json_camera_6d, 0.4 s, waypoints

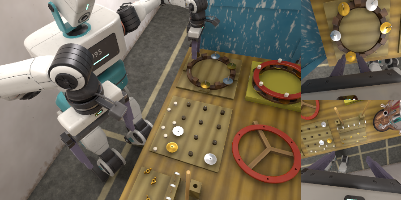R -102 110 580, 11 64 76, -69 60 -40, 128. L 227 -233 1152, 11 64 76, -38 74 -56, 43. Base. Camera 820, -11 -64 -76
{"right": {"position": [-0.102, 0.110, 0.580], "rotation": [0.716, 0.483, -0.504, -0.690, 0.601, -0.404], "gripper": 0.128}, "left": {"position": [0.227, -0.233, 1.152], "rotation": [0.921, 0.225, -0.319, -0.375, 0.738, -0.561], "gripper": 0.043}, "base": [0.000, 0.000, 0.000]}

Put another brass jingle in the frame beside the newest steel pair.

{"right": {"position": [-0.102, 0.110, 0.580], "rotation": [0.716, 0.483, -0.504, -0.690, 0.601, -0.404], "gripper": 0.128}, "left": {"position": [0.230, -0.214, 1.175], "rotation": [0.920, 0.225, -0.320, -0.375, 0.737, -0.562], "gripper": 0.040}, "base": [0.000, 0.000, 0.000]}
